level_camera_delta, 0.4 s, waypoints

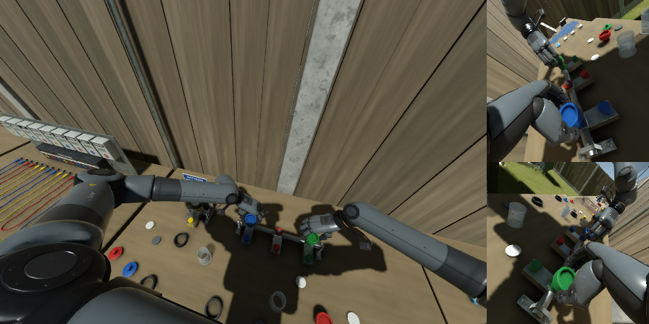R 282 673 272, 0 100 0, -98 0 19, 44, tips 15 16 123, 26 77 125, 6 78 125, -15 70 121. L 31 677 353, 0 100 0, -99 0 16, 44, tips 17 -18 123, 26 -79 125, 6 -78 125, -15 -71 121. Base. Camera 775, 0 68 73, 100 0 0

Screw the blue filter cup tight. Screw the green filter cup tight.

R500499499501542500486t505523496i499486498m500490498r500500500 L501496497500543500485t503478495i499515498m500511497r500500500 B500500500
